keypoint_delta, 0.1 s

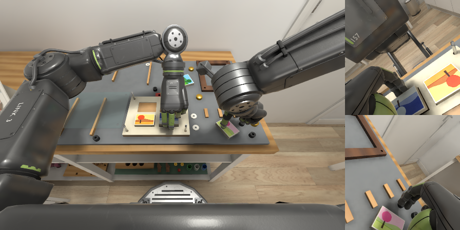R 189 348 231, 1 100 -1, 87 -1 50, 53, tips 15 13 124, 24 81 126, 6 81 125, -10 40 66, -22 39 60. L -13 363 252, 0 100 -1, 0 1 100, 41, tips 15 -18 124, 24 -74 125, 6 -74 125, -10 -42 56, -22 -41 51. Base. Head 0 54. Camera 411, 0 81 59, 100 0 0

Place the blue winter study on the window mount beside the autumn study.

R500500500504500502496500498t500500500i500501500m500500500r500501500l500500500 L499502500501501485501501515t501488498i499507499m500507498r500499499l500500500 E501500
